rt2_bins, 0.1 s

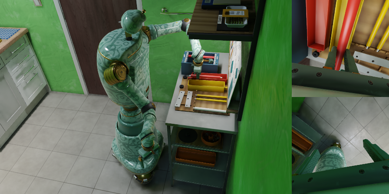R 322 -472 -3, 0 0 -100, -50 -86 0, 110. L 465 204 135, 0 19 -98, 8 -98 -19, 20. Base. Camera 712 -1288 1255, -31 69 -65, 94 33 -10

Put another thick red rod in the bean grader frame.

0 128 128 128 128 128 128 0 122 149 134 134 127 128 232 128 128 128
